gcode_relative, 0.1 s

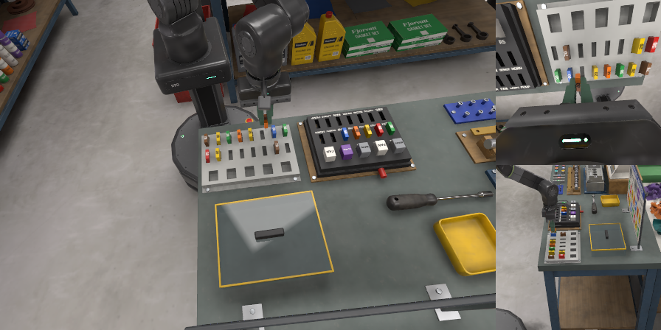R 501 172 83, 0 0 -100, -12 -99 0, 8. Base. Camera 926 81 588, -52 3 -86, 21 97 -9

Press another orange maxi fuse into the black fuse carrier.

G91 G1 X9.1 Y20.1 Z3.9 A0.0 B0.0 C0.0 S0.0
